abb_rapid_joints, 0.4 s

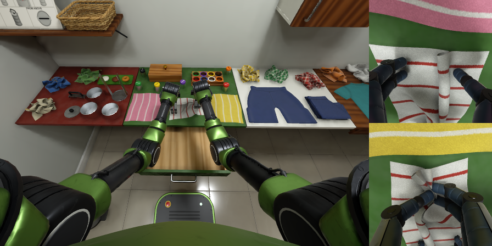R joints -14 33 68 -10 -63 -165, 718 -83 829, 0 0 -100, -100 0 0, 0, tips 0 -3 141, 12 10 144, -12 11 145. L joints -15 32 68 -11 -62 -163, 711 70 819, 0 0 -100, 100 0 0, 75, tips 0 46 145, 12 -46 147, -12 -45 147. Torso joints 573. Base. Head 0 57. Camera 105 0 1565, 54 0 -84, 0 -100 0
T_ROB_R: MoveAbsJ [-13.7,33.3,68.4,-9.9,-62.6,-164.7], vmax, fine, tool0;
T_ROB_R: g_MoveTo 0.0;
T_ROB_R: Set_thumb [0.0,-3.1,141.4];
T_ROB_R: Set_index [11.5,9.8,144.1];
T_ROB_R: Set_middle [-11.5,10.5,144.6];
T_ROB_L: MoveAbsJ [-15.3,32.4,68.2,-11.2,-61.9,-162.9], vmax, fine, tool0;
T_ROB_L: g_MoveTo 74.8;
T_ROB_L: Set_thumb [0.0,46.4,145.4];
T_ROB_L: Set_index [11.5,-45.8,146.5];
T_ROB_L: Set_middle [-11.5,-45.3,146.7];
Set_torso [573.0];
Set_base [0.0,0.0,0.0];
Set_head [0.1,57.4];

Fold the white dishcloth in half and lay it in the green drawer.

T_ROB_R: MoveAbsJ [-13.6,33.3,68.0,-9.9,-62.1,-164.6], vmax, fine, tool0;
T_ROB_R: Set_thumb [0.0,11.9,132.4];
T_ROB_R: Set_index [11.5,-2.4,138.7];
T_ROB_R: Set_middle [-11.5,-2.9,138.9];
T_ROB_L: MoveAbsJ [-15.3,32.5,67.5,-11.3,-61.2,-162.8], vmax, fine, tool0;
T_ROB_L: g_MoveTo 74.5;
T_ROB_L: Set_thumb [0.0,46.3,145.7];
T_ROB_L: Set_index [11.5,-45.9,146.6];
T_ROB_L: Set_middle [-11.5,-45.3,146.5];
